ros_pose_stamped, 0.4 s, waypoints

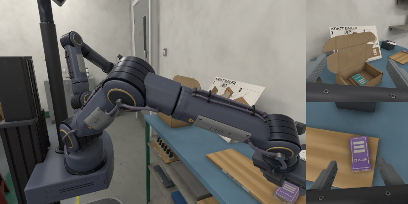R 573 -556 73, 59 18 -79, 29 -96 0, 73. L 411 317 303, 76 -64 -7, -64 -77 -2, 110. Base. Camera 104 -805 406, 33 91 -26, 94 -35 0
right_pose: {position: {x: 0.5733, y: -0.5560, z: 0.0733}, orientation: {x: -0.936, y: -0.136, z: -0.320, w: 0.049}}
right_gripper: {position: 0.0731}
left_pose: {position: {x: 0.4113, y: 0.3167, z: 0.3026}, orientation: {x: 0.686, y: -0.256, z: 0.642, w: 0.228}}
left_gripper: {position: 0.1100}
base: {forward: 0.0000, left: 0.0000, turn_left: 0.000}

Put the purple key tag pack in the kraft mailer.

right_pose: {position: {x: 0.6142, y: -0.5500, z: 0.0307}, orientation: {x: -0.906, y: -0.144, z: -0.393, w: 0.063}}
right_gripper: {position: 0.0672}
left_pose: {position: {x: 0.4114, y: 0.3163, z: 0.3026}, orientation: {x: 0.685, y: -0.256, z: 0.643, w: 0.227}}
base: {forward: -0.0001, left: 0.0000, turn_left: 0.000}
